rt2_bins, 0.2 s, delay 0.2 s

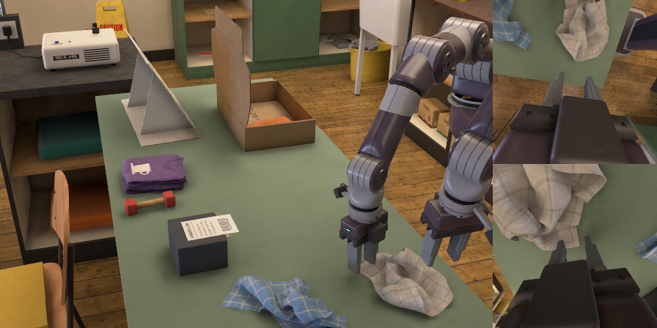R 473 85 26, -5 -2 -100, 92 38 -5, 38. L 419 276 170, -1 -21 -98, -100 -1 1, 41. Base. Camera 971 1034 815, -22 -86 -47, -97 25 -1

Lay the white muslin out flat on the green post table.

0 128 128 125 128 128 127 152 128 128 128 128 128 128 143 128 128 128
